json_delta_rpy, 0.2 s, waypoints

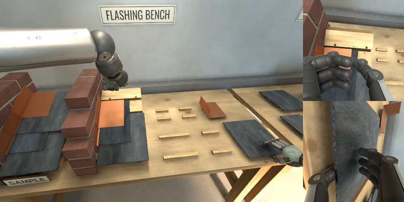R 492 -696 31, 84 11 -54, 53 7 84, 21, tips 0 -21 145, 23 18 147, 0 18 147, -23 18 146. L 741 21 341, 70 -6 -71, -6 -100 2, 0, tips 0 0 145, 23 -11 108, 0 -11 108, -23 -11 108. Base. Head -10 35. Camera 140 -19 667, 80 -14 -58, -18 -98 0

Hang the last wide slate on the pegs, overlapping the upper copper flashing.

{"right": {"position": {"x": 1.1, "y": 0.4, "z": 0.2}, "rotation": {"roll": 0.1, "pitch": -0.2, "yaw": 0.0}, "grip": 0.15, "thumb": {"thumb_x": 0.0, "thumb_y": -0.1, "thumb_z": 1.0}, "index": {"index_x": 0.0, "index_y": -2.0, "index_z": 0.0}, "middle": {"middle_x": 0.0, "middle_y": -2.0, "middle_z": 0.0}, "ring": {"ring_x": 0.0, "ring_y": -1.0, "ring_z": 0.0}}, "left": {"position": {"x": 0.3, "y": 0.1, "z": -0.3}, "thumb": {"thumb_x": 0.0, "thumb_y": 0.1, "thumb_z": -0.1}, "index": {"index_x": 0.0, "index_y": 0.0, "index_z": 0.5}, "middle": {"middle_x": 0.0, "middle_y": 0.1, "middle_z": 0.1}, "ring": {"ring_x": 0.0, "ring_y": 0.0, "ring_z": 0.5}}, "base": {"forward": 0.1, "left": 0.0, "turn_left": 0.0}, "head": {"pan": 0.1, "tilt": 0.1}}
